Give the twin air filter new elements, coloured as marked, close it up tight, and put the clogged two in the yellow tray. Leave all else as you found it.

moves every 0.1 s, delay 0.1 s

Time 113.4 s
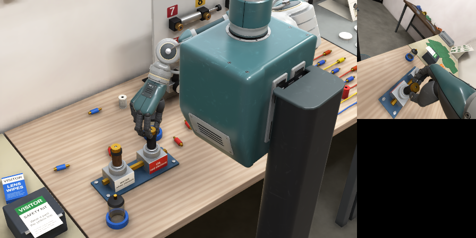C539 R476746545500600500442500418024t515527624i524566626m506566626r490540566l479539559e562667579

R500500499500476500500t502523491i498490495m500489494r500500497l500500498
R499500499500461500500t504535483i497483492m499482490
R499499499500449500500t504537482i497481493m499480490r500500497l501500497
R499499499500443500500t504538481i497481493m499478489r500500497
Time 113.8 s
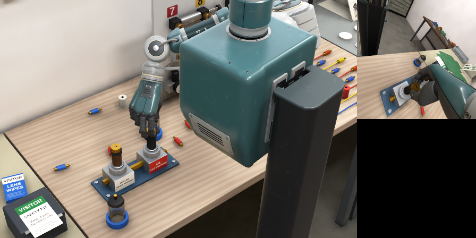C539 R476746545500600500479500402017t516532623i524562624m506566625r490540563l479539557e555668579

R499499498500442500500m499477489l501501498e447498494
R499499498500442500500r500500497l500500498
R499499498501441500500t503536482i496484494m501479490l500500498
R499499497501441500500t503534484m504483492r500501497l500500498
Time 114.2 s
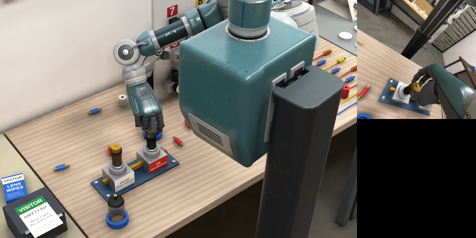C539 R476746545499600499556500417014t516532623i525561624m500562624r490540560l479540555e535668577

R500499497501442500500t502532485i496485494m504484492r500501497l500501498
R500499498501442500500t501528488i497486495m502484492l500501498
R500499497501442500500t500523491i497489496m502487494r500501498l500501498
R501499497501441500500
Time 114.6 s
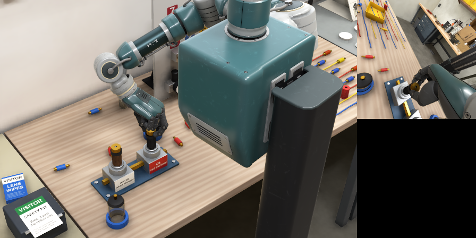C539 R475746545499600499599500485016t516532624i524562625m505565625r490541557l478540552e520666573

R501499497501441500500r500501499l500501499e482483495
R501499497501441500500
R501499497500442500500t500526489i498488496m500485493r500502499
R501499497500442500500t500528489
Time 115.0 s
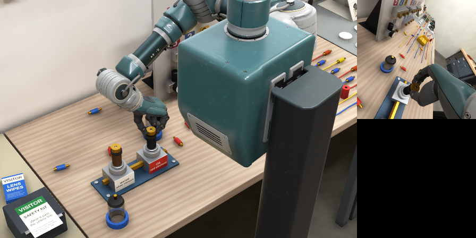C539 R475746544500600500578500562017t516531624i524562625m506565625r490542556l478541551e512660570

R502499498500442500500t500529488i498487495m499484492
R502499498500442501500m499483492
R503499498499443501500t501529488e517481512
R503499498499453500500
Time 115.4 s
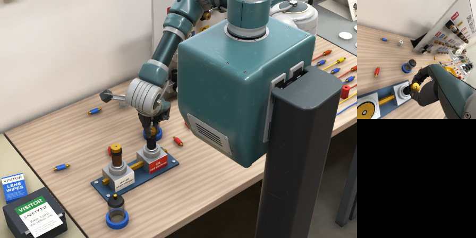C539 R475746544500600500508500600017t515531624i524561625m506565625r490543556l478542551e511652572

R503499499499465500500
R502499499500481500500
hold
Re505500503
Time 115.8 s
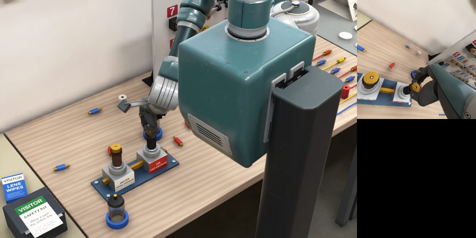C539 R475746544501600501467500594017t515531624i524561625m506565625r490543556l478542551e516646575

R502499499499500501500
hold
hold
Rt501522492i498491497m500487494
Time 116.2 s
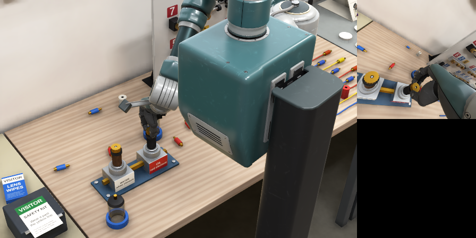C539 R475746544500600500466500594017t515531624i524561625m506565625r490543556l478542551e517647575

Rt500508498i499497499m500496498
Rt500499500i500501500m500501500
R502499499500502500500t500499500i500501500m500502500
R501500499500512500500t500499500i500502500m500503500
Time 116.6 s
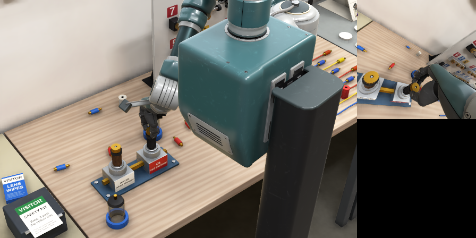C539 R476745544500600500466500594020t516529624i525563625m506565625r490543556l478542551e517647575

R501500499500524500500t499499500i500502500m500503500
R501500499500539500500t499495500i500506500m500505500r500499501l500499501
R500500499500551500500t499491500i500510500m500506500r500499502
R499500498500557500500t499491500i499508500r500498506l501498505
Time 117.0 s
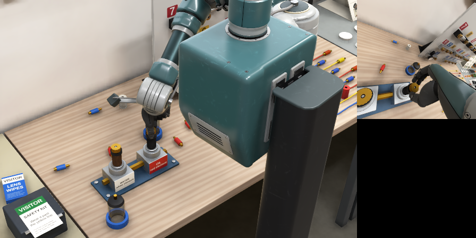C539 R476745544501600500497500600025t516527624i525566625m506569625r490543556l478541551e515651574

R499500498500558500500t500495500r500499504l501499504
R500500498500557500500t500499500r500497504l501498504e495514494
R500500499501557500500t500501500r500499505l500500504e497506497
R499499499501557500500l500500504
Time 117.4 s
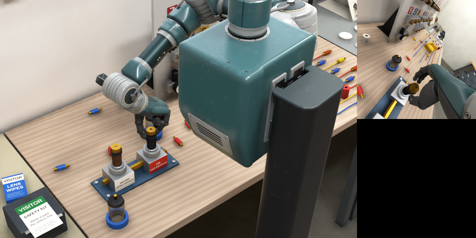C539 R476746544500600499577500563039t515519624i524574625m506574625r491540562l479539556e513661571

R500500499500558500500
R501500500500558500500
R502500500500558500500r500500501
R501500499500557500500
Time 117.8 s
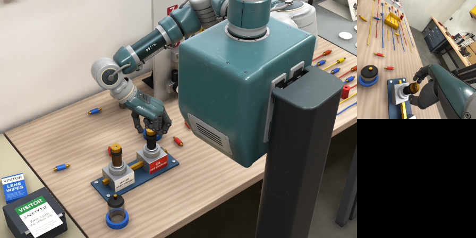C539 R476746544500600500599500486039t515520624i524574625m506574625r490540565l478539559e517666571

R501500499501557500500
R501500499501557500500
R501500499500557500500
R501499498500558501500
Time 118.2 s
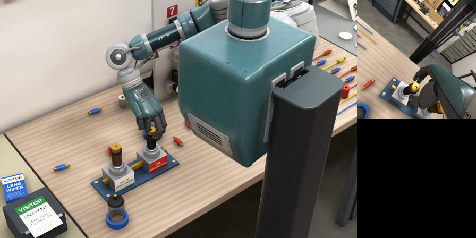C539 R476746545500600500558500418039t515520624i524574625m506574625r490540566l479539560e530670575

R501499498501558501500
R501500498501557501500
R501500498500555501500
R500500497500546501500
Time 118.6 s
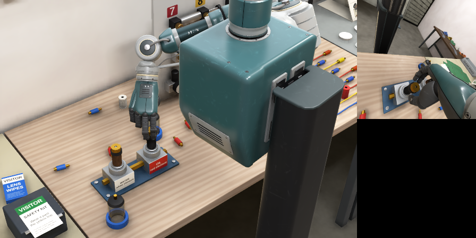C539 R476746545500600500480500402039t515520624i524574625m506574625r490540566l479539560e551671578

R500499497500534501500
R500499497500518500500
R500500498500507500500
hold
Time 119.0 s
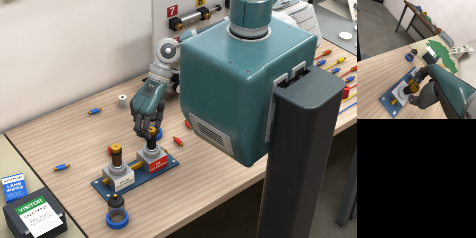C539 R476745545500600500443500418039t515520624i524574625m506574625r490540566l479539560e563669578

hold
Rt500503500i500498500m500497500
Rt500508500i500493500m500492500
Rt500512500i500489500m500488500
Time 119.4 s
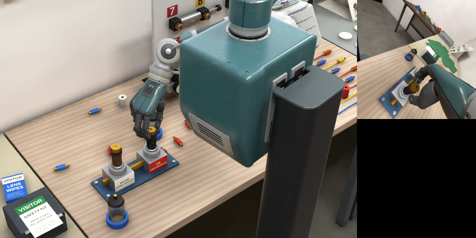C539 R476746545500600500442500419036t515521624i524573625m506572625r490540566l479539560e563669578

R500499499501498500500t500511500i500489500m500489500
R500499499501489500500t500504500i500496500m500495500
R500500499500476500500t500499500i500501500m500498499
R500501499500461500500t501515495i499494498m500491496r500500499l500500499
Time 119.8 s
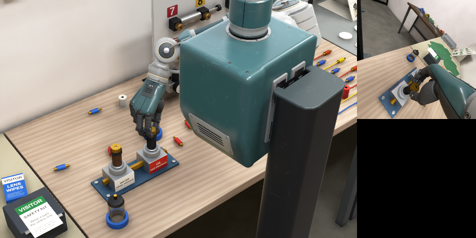C539 R476745545500600500450500413020t515529625i524564626m506565627r490540566l479539560e562670578

R500500499500449500500t503529488i498486495m499484492r500500497l501500497
R499500499500443500500t503532486i498484495m499482492
R499499499500442500500t503532486i497485495m499481491r500500497
R500499498500442500500t503534484i497483494m500479490r500500497l501500498
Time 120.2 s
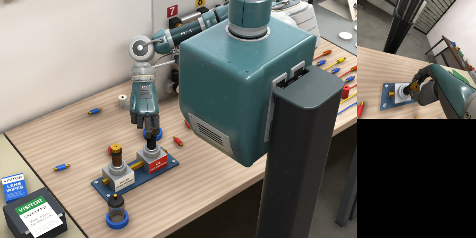C539 R476746545499600499519500402017t516532624i525563625m505564626r491540563l479539557e546672578

R500499498501442500500l500500498
R500499498501441500500t503532485i497484494m500480491r500500497l500500498e455490490
R500499498501441500500t503531487i497486495m499481491r499500497l500500498
R500499498501442500500t503528488i497487495m499482492l500501498
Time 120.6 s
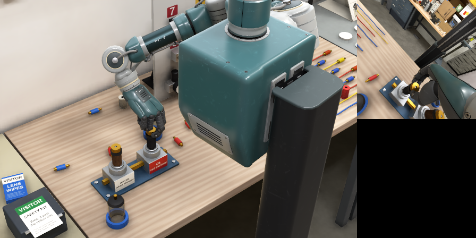C539 R476746545499600499579500439017t515531624i524562625m506565626r491540561l479539555e527670574

R500499497501442500500t502526490i498488496m501484493r500501497l500501498
R500499497501442500500t502525490i498489496m501485493r500501498l500501498e472477493
R500499498501442500500t501524491m501486493
R500499498500442500500t501523492i499490497m500486494r500501499l500501499
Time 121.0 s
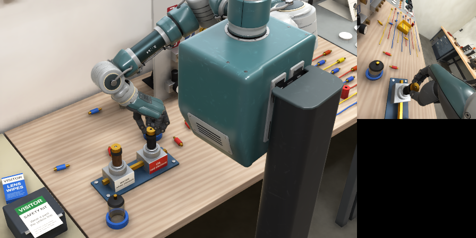C539 R476746544500600499597500526017t515531624i523562625m506564626r490541557l479541552e515664571

R501499498500442500500l500501499
R501499498500442500500r500501499
R501498498500442500500
R501497498499442500500i498492497r499502499
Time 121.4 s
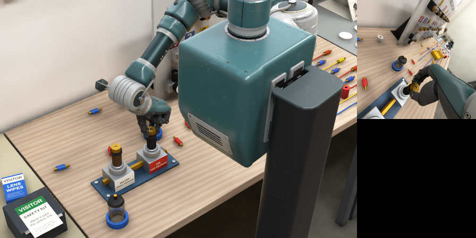C539 R476746544501600500546500589018t515530624i524562625m507564626r490541556l478542551e511656571

R501496498499445500500t501523492e514475512
R502496498499454501500e520485512
R502496498500466501500e523492513
R501496498500481501500e516497508
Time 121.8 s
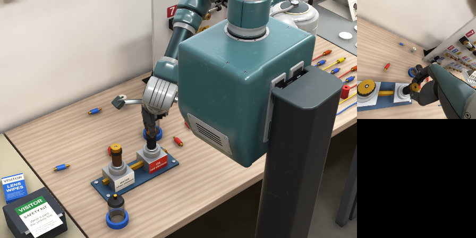C539 R476745544501600500477500597018t516530624i524563625m507564626r490543556l478542551e515648574

hold
hold
hold
hold
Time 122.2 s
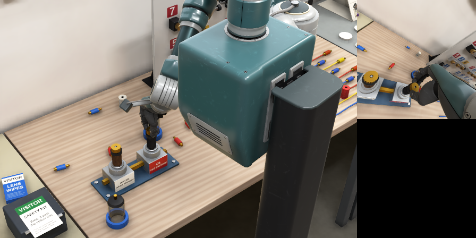C539 R476745544500600501465499594018t516531624i524563625m507565626r490543556l478542551e518647576

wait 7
R501498499499501500500t499514495i499493498m499490496
R501499499t500503499i500498499m500498499
Rt500499500i500501500m500501500
R500499499500504500500t500499500i500502500m500502500
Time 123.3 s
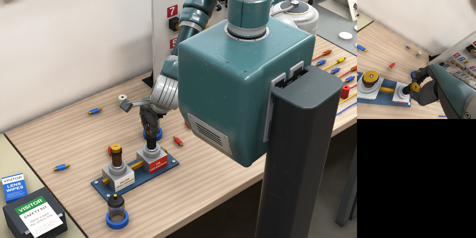C539 R476745544500600501465500594018t516530624i524563625m507565626r490543556l478542551e518647576

R500499499500513500500t500498500i499502500m500503500
R500499499500524500500t500498500i500502500m500503500
R499500499500539500500t499493500i500507500m500506500r500499502l500499501
R499500499500551500500t499492500i500509500m500507499r501497503l500500503
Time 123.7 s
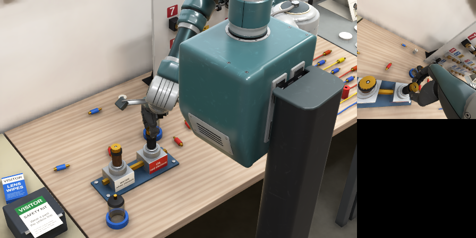C539 R476745544500600500482500598024t516528624i524566625m507568626r490543556l478542551e517650575

R499500498500557500500i500506500r500499505l500499503
R499500498500558500500m500502499r500499504l501498506e494521492
R500500499501557500500r500501505e492510493
R500500500501557500500r500499505l500500503e495505496
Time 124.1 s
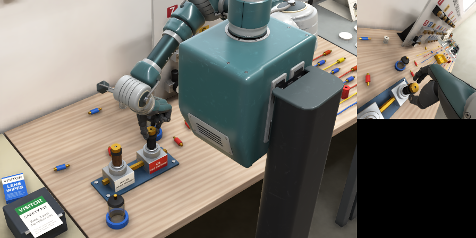C539 R476745544500600499555501584038t515520624i524574625m507574626r490541560l478540555e514660572

R500500499500558500500r500499504l500500502e499501499
R500500499500558500500
R500499500500557500500
R502501499500557500500r500500501l501500501
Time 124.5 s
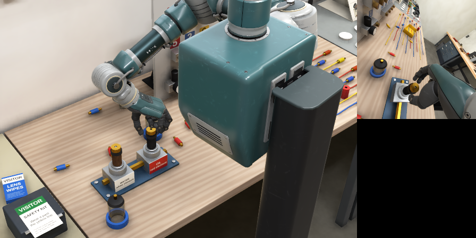C539 R475745544500600500599500517039t515520624i524574625m507574625r490540565l478539559e514661571

R502500499500558500500
R501500499500558500500
R500500499500557500500
R501500499500557500500
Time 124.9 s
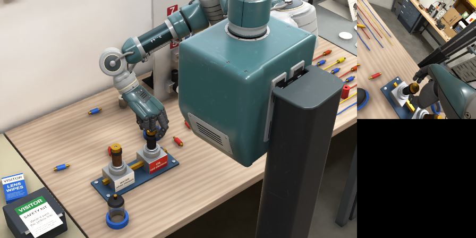C539 R476745545500600500580500439039t515520624i524574625m507574625r490540566l479539559e525666575

R501500499501557500500
R501500499501558500500
R501500497501558501500
R501499497501556501500
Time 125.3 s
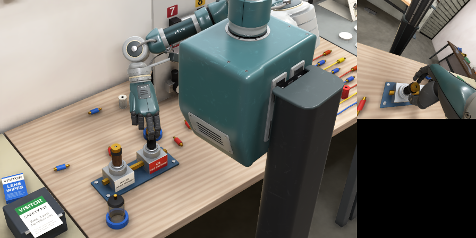C539 R476746545501600500510500401039t515520624i524574625m507574625r490540566l479539559e544668579

R501499497500546501500
R500499497500533501500
R500500497500518501500
R500500498
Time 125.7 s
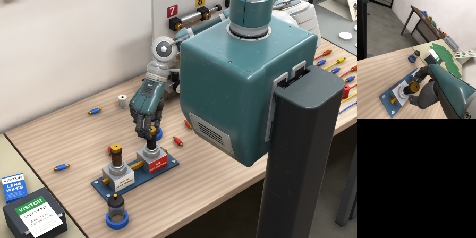C539 R476745545500600500447500415039t515520624i524574625m507574625r490540566l479539559e560667579

hold
hold
Rt500503500i500497500m500497500
Rt500509500i500491500m500491500
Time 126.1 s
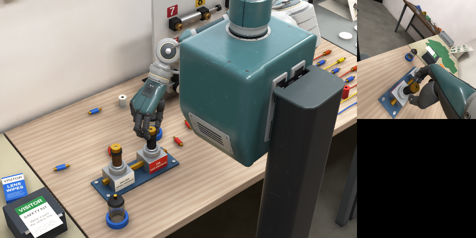C539 R476746545500600500442500418039t515520624i524574625m507574625r490540566l479539559e562667579

Rt500512500i500488500m500488500
R500500499501499500500t500506500i500494500m500495500
R500500499500489500500t501511497i499495498m499495498r500500499l500500499
R500500499500476500500t502523491i498490496m499489494r500500497l500500497
